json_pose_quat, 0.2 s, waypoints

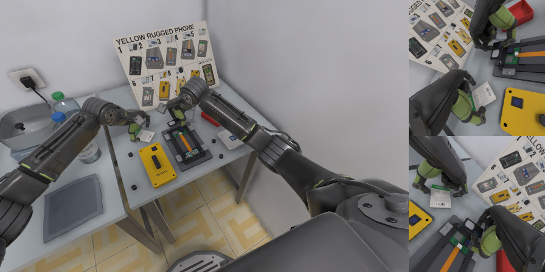R 600 -132 40, -1 0 -100, 96 26 -1, 9, tips 19 30 107, 18 63 108, 6 45 63, -10 44 56, -22 42 51. L 613 6 22, 0 0 -100, -78 63 0, 39, tips 15 -10 115, 15 -83 116, 7 -44 74, -10 -41 66, -21 -39 60. Base. Head -23 49. Camera 96 -31 537, 60 -26 -76, -39 -92 0
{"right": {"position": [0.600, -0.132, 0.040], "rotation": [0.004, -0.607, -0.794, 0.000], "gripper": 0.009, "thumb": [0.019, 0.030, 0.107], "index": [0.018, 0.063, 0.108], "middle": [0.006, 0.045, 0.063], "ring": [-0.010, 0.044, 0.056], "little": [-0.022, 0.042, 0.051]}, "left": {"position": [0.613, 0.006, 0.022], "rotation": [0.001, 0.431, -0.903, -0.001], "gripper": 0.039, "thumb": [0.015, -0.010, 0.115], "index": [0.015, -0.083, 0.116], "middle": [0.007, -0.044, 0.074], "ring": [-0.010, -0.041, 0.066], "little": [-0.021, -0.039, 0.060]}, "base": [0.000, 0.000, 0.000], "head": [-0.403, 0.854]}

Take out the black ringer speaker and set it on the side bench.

{"right": {"position": [0.648, -0.126, 0.033], "rotation": [0.001, -0.583, -0.813, -0.001], "gripper": 0.000, "thumb": [0.020, 0.039, 0.102], "index": [0.019, 0.055, 0.105], "ring": [-0.010, 0.043, 0.057], "little": [-0.022, 0.042, 0.052]}, "left": {"rotation": [0.001, 0.430, -0.903, 0.001], "index": [0.015, -0.083, 0.115], "ring": [-0.010, -0.041, 0.065]}}
